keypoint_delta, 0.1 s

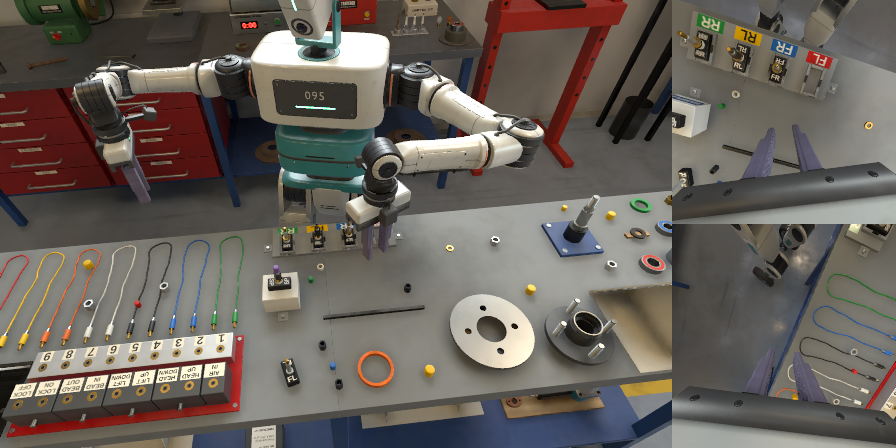R -497 655 737, 0 100 0, 33 0 -94, 34. L 69 708 582, 0 100 0, 86 0 52, 31. Base. Camera 797, -2 73 68, 100 3 0

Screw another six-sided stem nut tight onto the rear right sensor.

R500500500500500500500500500 L530507479492499511512499487 B500500500
